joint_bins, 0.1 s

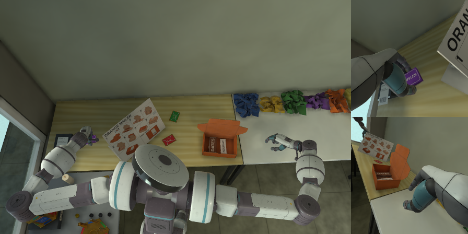R joints -4 85 3 78 152 -68 -84, 526 -635 968, 4 40 -91, 62 71 34, 23, tips 22 28 153, 22 88 154, 9 54 93. L joints 108 115 -109 131 46 -53 53, 393 601 964, -6 6 -100, -93 -38 3, 50, tips 21 -21 153, 30 -91 154, 6 -91 154. Torso joints 512. Base. Camera -206 -113 2578, 47 8 -88, 15 -99 -1

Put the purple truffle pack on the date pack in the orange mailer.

120 126 141 132 116 131 134 50 128 128 128 128 128 128 128 128 128 127 123 139 128 138 120 120 74 128 128 128 128 128 128 128 128 128 128 128 128 128
